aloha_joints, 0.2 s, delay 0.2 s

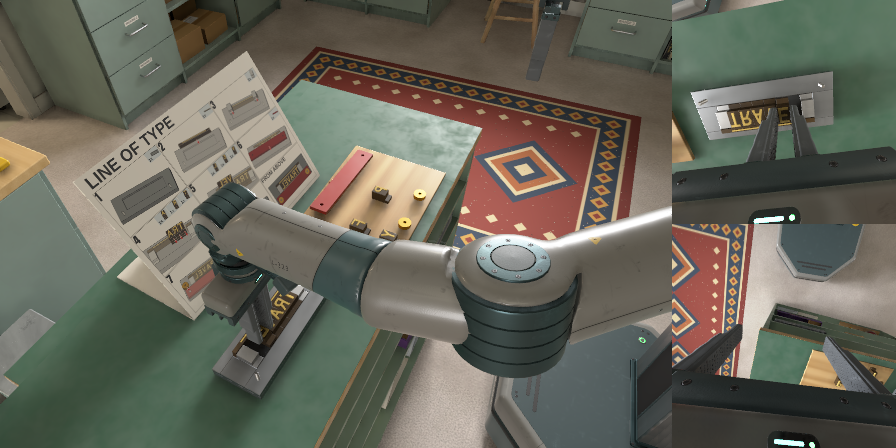R joints 121 42 -104 133 -68 81 -94, 425 -174 1095, 0 0 -100, 0 100 0, 128. L joints 91 44 -106 60 98 -78 8, 734 457 901, 0 0 -100, 12 99 0, 19. Torso joints 715. Camera 450 789 1604, 27 -62 -74, -93 -37 -3
[1.596, 0.760, -1.847, 1.044, 1.716, -1.355, 0.147, 0.15, 2.117, 0.740, -1.819, 2.314, -1.189, 1.407, -1.649, 1.00, 0.715]

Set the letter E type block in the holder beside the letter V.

[1.593, 0.758, -1.846, 1.048, 1.714, -1.352, 0.153, 0.00, 2.117, 0.740, -1.819, 2.314, -1.189, 1.406, -1.649, 1.00, 0.715]
